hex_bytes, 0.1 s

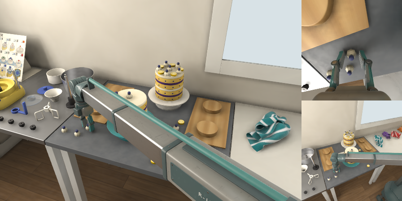R -312 725 863, 0 100 0, 79 0 -61, 41. Base. Camera 1523, -1 56 83, 100 1 0

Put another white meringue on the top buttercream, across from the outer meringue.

800800800800800800BC1800800800
